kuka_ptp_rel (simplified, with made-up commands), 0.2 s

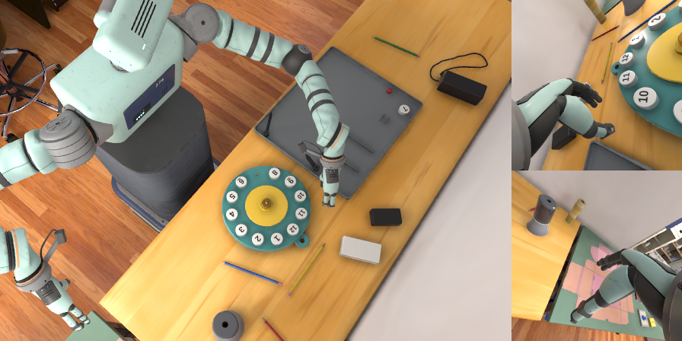R joints 126 141 -95 131 -121 88 -170, 361 -481 262, 1 0 -100, 94 -34 1, 81, tips 13 -10 103, 18 89 104, 3 90 105. L joints 66 45 -40 84 88 -75 18, 636 136 74, 1 0 -100, -71 70 -1, 42, tips 13 -12 104, 20 -66 105, 6 -66 105. Torso joints 157. Base. Camera 718 -310 1198, -23 31 -92, 79 61 1

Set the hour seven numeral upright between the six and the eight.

L: PTP_REL {A1 -3.50, A2 5.90, A3 2.27, A4 1.47, A5 -1.77, A6 1.65, A7 4.62}
L: GRIP(41.4)
